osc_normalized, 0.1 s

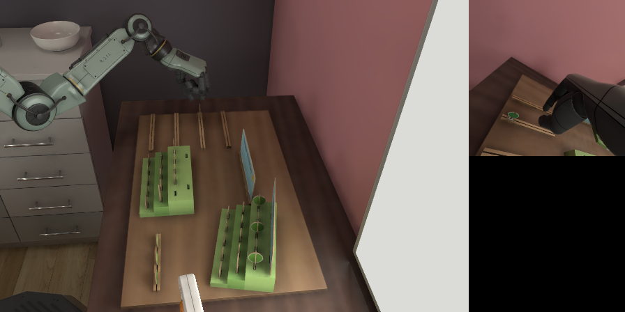R 712 -228 133, 8 -10 -99, 50 -86 13, 3, tips 19 40 149, 21 72 151, 8 53 89, -13 48 80. Base. Camera -143 -947 797, 65 43 -63, 58 -82 3

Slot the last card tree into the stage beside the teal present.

[0.063, 0.030, -0.076, 0.000, 0.000, 0.000, 0.95, 0.000, 0.000, 0.000, 0.000, 0.000, 0.000, 0.000, 0.000, 0.000, 0.000, 0.000, 0.000, 0.000, 0.000, 0.000]
